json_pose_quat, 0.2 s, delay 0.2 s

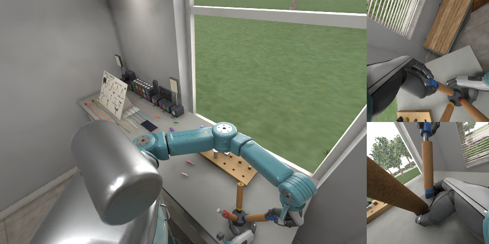R 458 156 17, -3 93 -36, 100 3 0, 60, tips 15 9 124, 24 85 126, 7 84 125. L 548 105 181, -42 25 -87, -86 20 47, 19, tips 16 -30 124, 25 -63 125, 6 -64 125. Base. Camera 286 -167 863, -11 75 -65, 99 9 -6
{"right": {"position": [0.458, 0.156, 0.017], "rotation": [0.404, -0.574, -0.594, -0.393], "gripper": 0.060, "thumb": [0.015, 0.009, 0.124], "index": [0.024, 0.085, 0.126], "middle": [0.007, 0.084, 0.125]}, "left": {"position": [0.548, 0.105, 0.181], "rotation": [0.095, 0.589, -0.768, -0.233], "gripper": 0.019, "thumb": [0.016, -0.030, 0.124], "index": [0.025, -0.063, 0.125], "middle": [0.006, -0.064, 0.125]}, "base": [0.000, 0.000, 0.000]}

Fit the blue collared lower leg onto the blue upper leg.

{"right": {"gripper": 0.045, "thumb": [0.017, 0.031, 0.121], "index": [0.023, 0.075, 0.125], "middle": [0.007, 0.073, 0.124]}, "left": {"position": [0.546, 0.107, 0.177], "gripper": 0.004, "thumb": [0.016, -0.049, 0.118], "index": [0.023, -0.054, 0.122], "middle": [0.006, -0.055, 0.121]}}
